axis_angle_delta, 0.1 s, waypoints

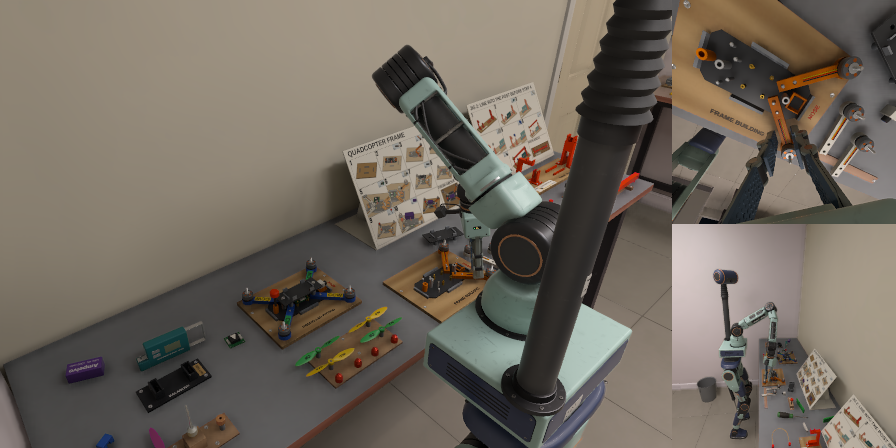R 295 -277 49, -12 -13 -98, 71 -71 0, 25. Base. Camera -277 664 833, 66 -54 -53, -64 -77 -1

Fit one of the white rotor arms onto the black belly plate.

position: 0.1 -1.4 4.0; rotation: 1.00 0.02 -0.07 0.2; gripper: 3.4
base: 0.0 0.0 0.0
